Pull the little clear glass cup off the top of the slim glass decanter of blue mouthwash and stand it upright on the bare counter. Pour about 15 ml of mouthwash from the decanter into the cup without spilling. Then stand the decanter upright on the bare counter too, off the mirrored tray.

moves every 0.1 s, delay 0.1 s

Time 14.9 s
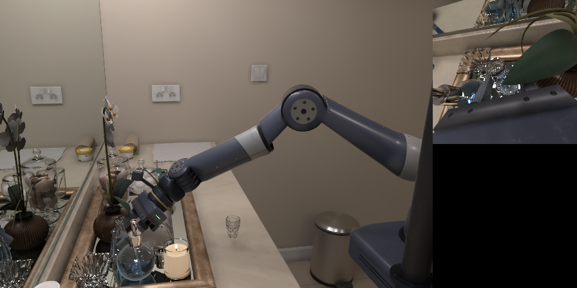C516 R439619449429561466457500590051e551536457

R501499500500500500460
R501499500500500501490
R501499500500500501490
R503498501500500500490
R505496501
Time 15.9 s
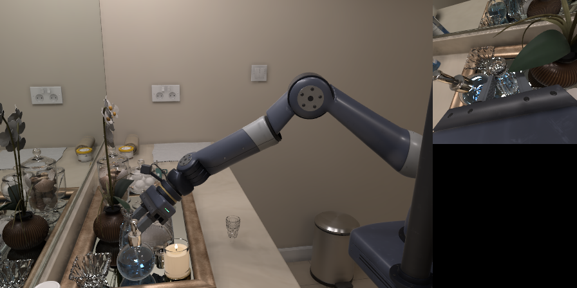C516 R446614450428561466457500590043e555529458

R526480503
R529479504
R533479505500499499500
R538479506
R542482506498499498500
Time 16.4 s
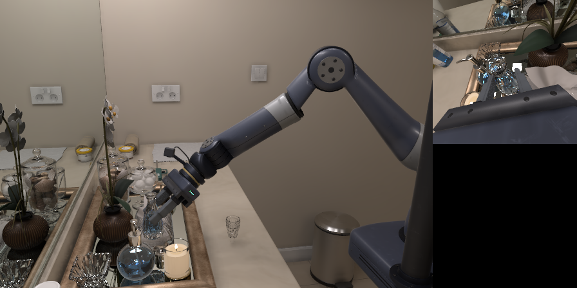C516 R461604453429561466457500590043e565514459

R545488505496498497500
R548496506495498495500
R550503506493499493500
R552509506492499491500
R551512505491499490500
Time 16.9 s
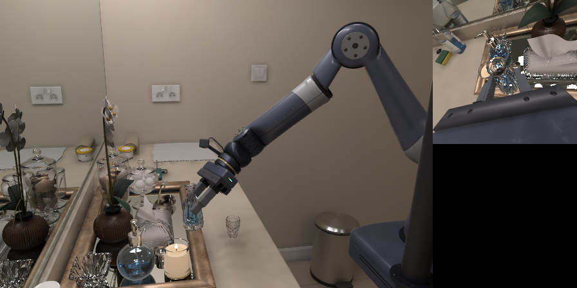C516 R486601456435564459455512589043e579502461

R549512504489499489500
R546512503488499489500
R542511503488499488500
R540511502488500487500
R539510501488500487500
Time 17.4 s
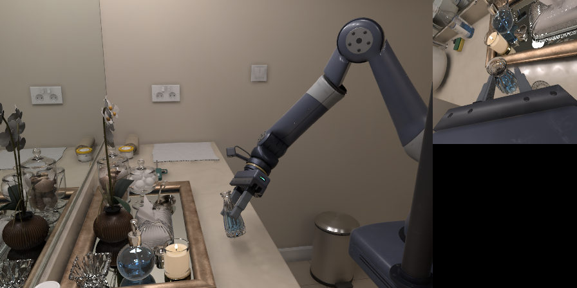C516 R510607458449566445459538583043e584499468

R534509501487500487500
R528507501487500487500
R519504501488500487500
R510502502488500487500
R504501502489500488500
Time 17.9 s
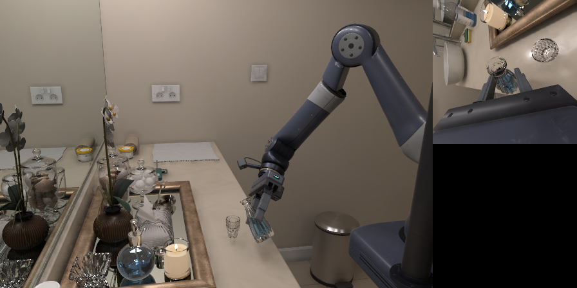C516 R525611459464562430472564571043e584502475

R501500502490500490500
R500498501492500493500
R500499500495500495500
R500499500497500497500
hold
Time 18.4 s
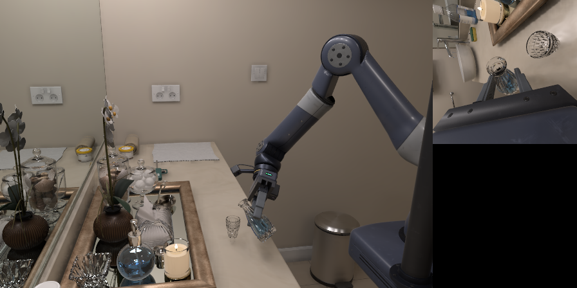C516 R525611460473556422483577561043e580508480

hold
hold
R499502501499500500500
R497505503498500498500
R497506503495500495500
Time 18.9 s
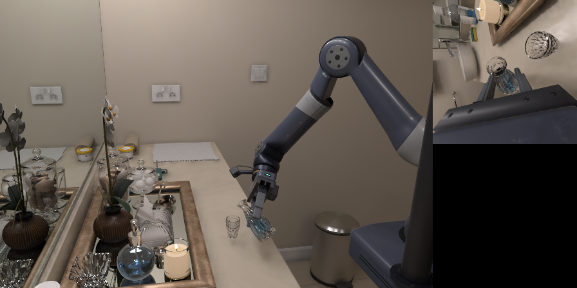C516 R524612460474555421483579560043e579509480

R498506502493500493500
R498506502492500492500
R499505502491500492500
R499502502491500492500
R500499501492500491500
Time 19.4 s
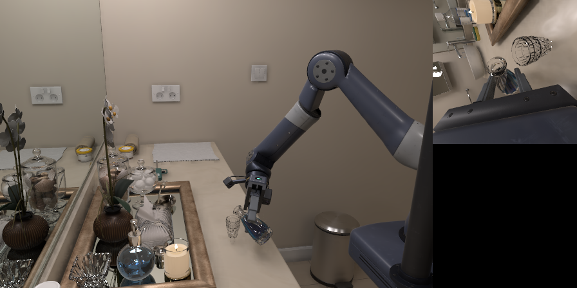C516 R523616462481546413495588548043e574517485

R501497500492500492500
R501496499492500493500
R501495500493501493500
R501495500494500494500
R501496499495500495500
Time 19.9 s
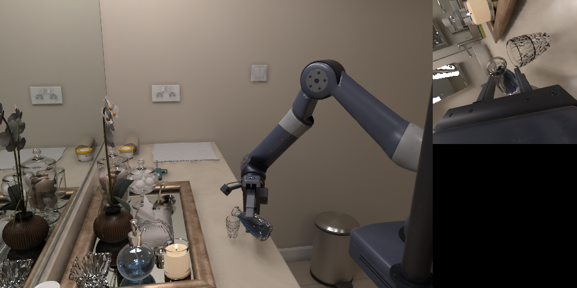C516 R523614462487536408508593535043e571523488

R501497499496500496500
R501497500497500497500
R501498500
hold
hold
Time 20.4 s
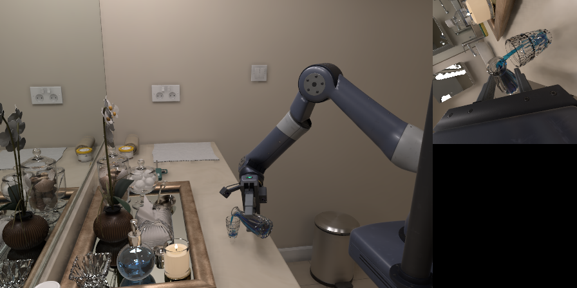C516 R523613462489532406513594530043e570526489

hold
hold
hold
hold
hold
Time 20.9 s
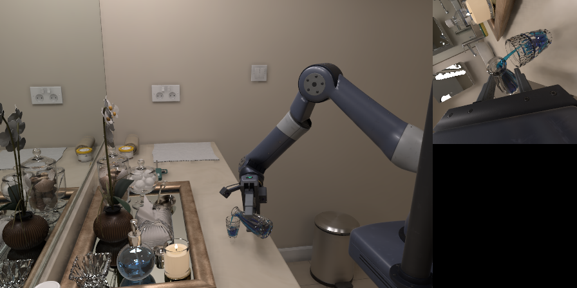C516 R523613462489532406513594530043e570526489

hold
hold
hold
hold
R501500499501500501500
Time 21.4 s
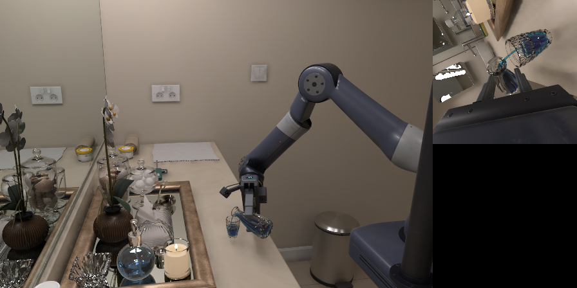C516 R523613462489532406513594530043e570526489

R501501499504500504500
R501503500508500508500
R502504500511500511500
R502503499512500513500
R502501498513500513500
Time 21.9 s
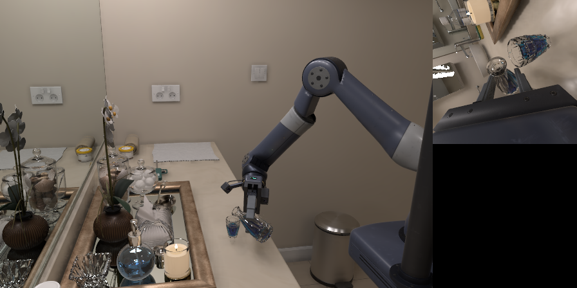C516 R523615462484542411501591542043e571522487

R503497498514500514500
R503494498513500514500
R503495497513499514500
R502497496513499513500
R500498495512499513500
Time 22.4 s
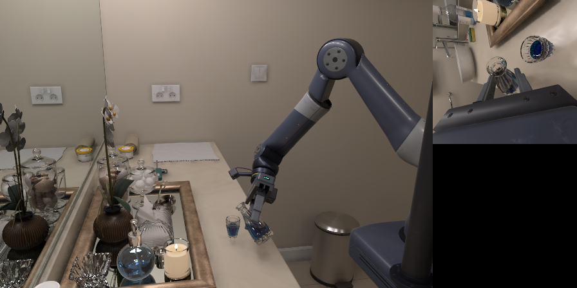C516 R523614460471557423479574564043e578510481

R498501495512498514500
R497503494512497514500
R496503493512497514500
R496503493513497515500
R496503493512497515500
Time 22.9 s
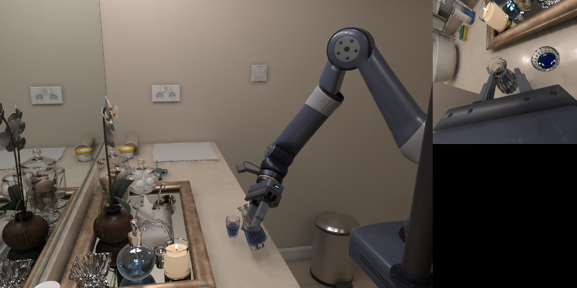C516 R521616457458564436459549577043e582504475

R497503493512498514500
R497503493512498514500
R496503493512497514500
R496503494512497514500
R497504494511497512500
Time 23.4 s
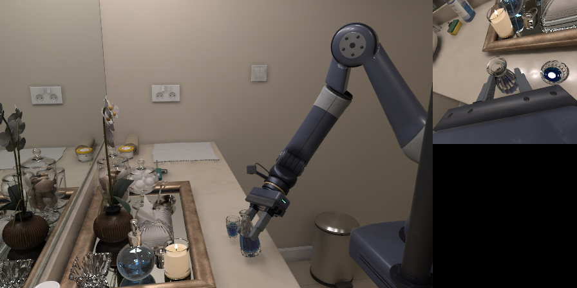C516 R519618454443564449447518583043e582502470

R498505495509498510500
R499507497505498507500
R500508499502499504500
R501507499
R501504499
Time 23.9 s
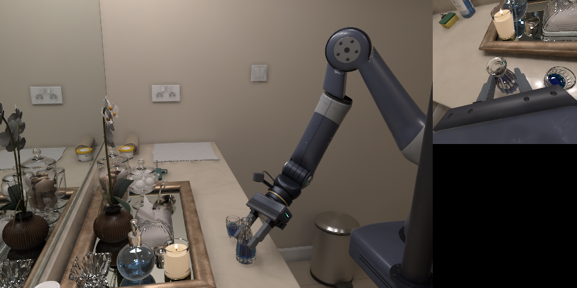C516 R517622452435561455443501582043e578504468

hold
hold
R501499500500500500500
hold
hold
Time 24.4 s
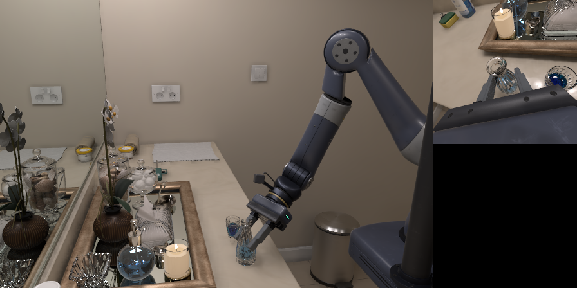C516 R517622452435561455443500582043e577505469

hold
R501499500500500500523
hold
hold
R501500500
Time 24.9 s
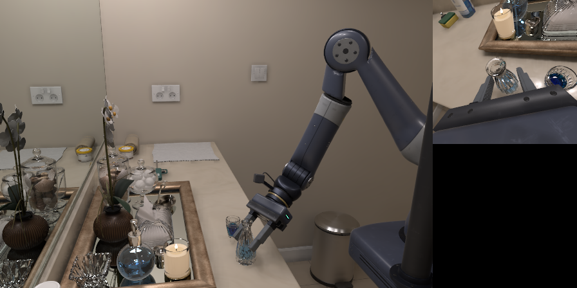C516 R517622452435561455443500582057e578505469

hold
hold
R501499500
R502497501
R503493502
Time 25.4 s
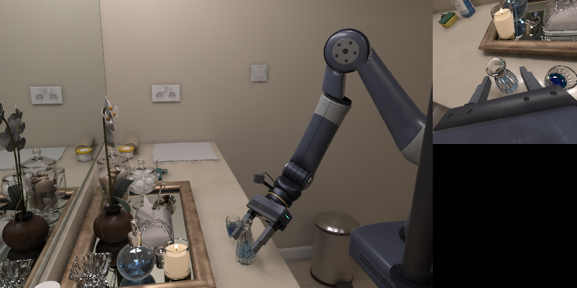C516 R517622452435561455443501582066e577505469

R505486503501500499500
R507478504
R510471506502500498500
R513466508503500497500
R514464509503500495500
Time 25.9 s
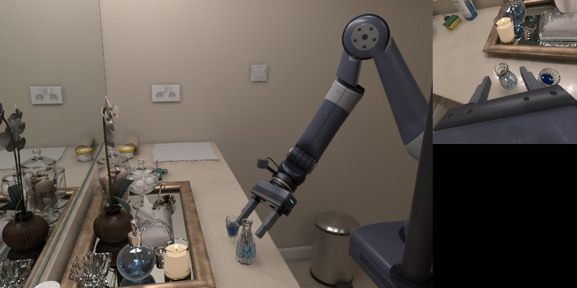C516 R521611454437564456443500582066e587497466

R514463510503500495500
R513466510504500495500
R511473507503500496500
R508481505502500497500
R505488503
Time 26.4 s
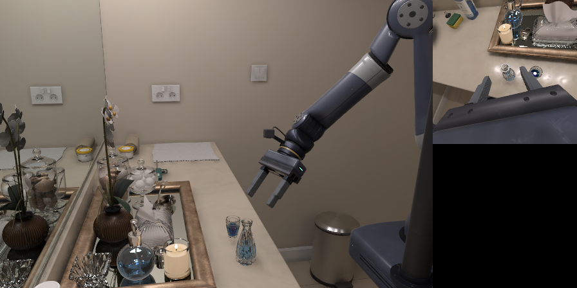C516 R528594459443572460443500582066e607486458

hold
R501499501
hold
hold
hold
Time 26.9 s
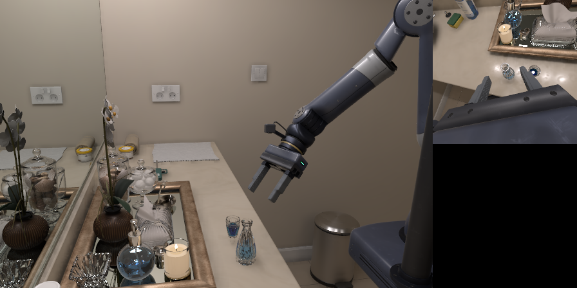C516 R528592460443572461443500582066e610485457

hold
hold
hold
hold
hold
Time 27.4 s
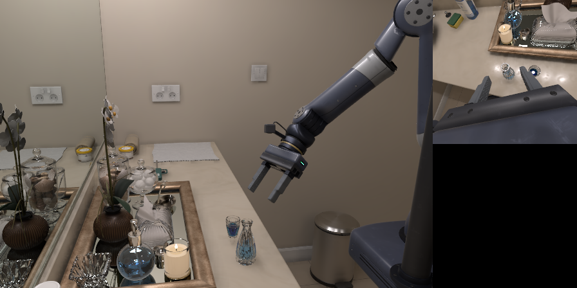C516 R528592459443572460443500582066e610485457

hold
hold
hold
hold
hold
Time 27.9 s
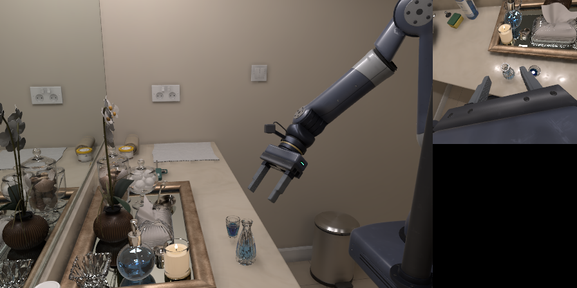C516 R528593459443572460443500582066e610485457

hold
hold
hold
hold
hold
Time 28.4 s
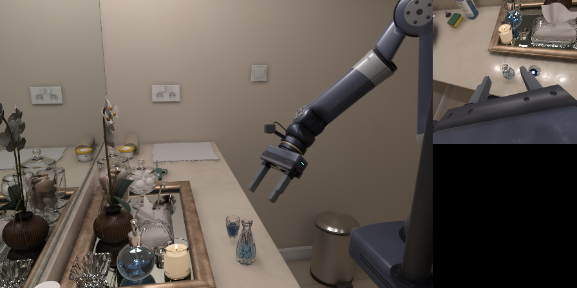C516 R528593459443572460443500582066e610485457

done
